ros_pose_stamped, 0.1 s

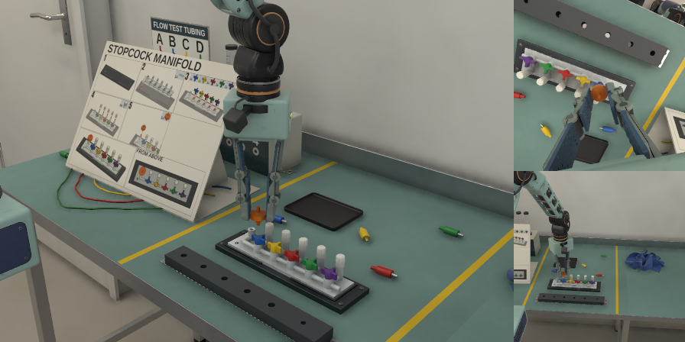R 425 -181 102, -1 0 -100, -57 82 1, 25. Base. Camera -179 -740 520, 67 62 -40, 68 -73 -1
pose: {position: {x: 0.4248, y: -0.1812, z: 0.1023}, orientation: {x: 0.299, y: -0.954, z: -0.002, w: 0.005}}
gripper: {position: 0.0251}
base: {forward: 0.0000, left: 0.0000, turn_left: 0.000}

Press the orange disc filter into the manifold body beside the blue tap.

pose: {position: {x: 0.4426, y: -0.1486, z: 0.0937}, orientation: {x: 0.381, y: -0.924, z: -0.003, w: 0.001}}
gripper: {position: 0.0000}
